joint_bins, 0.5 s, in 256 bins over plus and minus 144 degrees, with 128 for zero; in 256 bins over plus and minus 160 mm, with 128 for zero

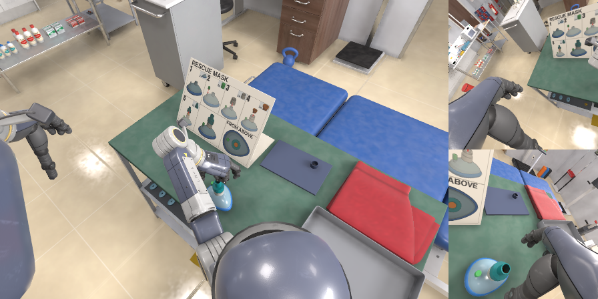R joints -23 31 6 73 -41 -113 96, 495 -183 170, 0 1 -100, -4 -100 -1, 90, tips 15 -6 124, 24 100 126, 7 99 125, -10 41 65, -22 39 59. L joints 37 83 -51 119 62 -116 61, 432 145 470, 0 0 -100, -100 0 0, 96, tips 15 12 123, 21 -106 124, 4 -106 125, -13 -107 122, -28 -104 102. Torso joints 751. Base. Camera 42 -163 888, 61 -6 -79, -16 -99 -5

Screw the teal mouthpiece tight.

130 117 123 149 131 134 103 239 128 128 128 128 128 128 128 128 128 128 128 128 128 128 128 128 128 128 128 128 128 128 255 128 128 128 128 128 128 128 128 128 128 128 128 128 128 128 128 128 128 128
